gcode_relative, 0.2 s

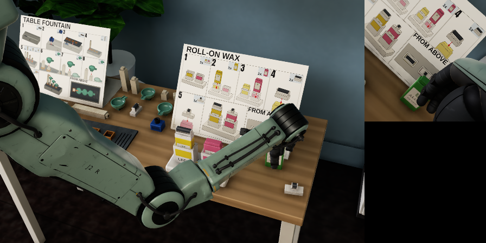R 668 -254 127, 0 1 -100, 98 20 0, 37, tips 20 28 149, 31 84 150, 8 84 150, -13 48 80. Camera -174 -450 967, 67 39 -64, 46 -89 -6

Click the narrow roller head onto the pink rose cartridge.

G91 G1 X4.0 Y-37.4 Z-18.0 A-0.4 B0.3 C1.1 S36.6
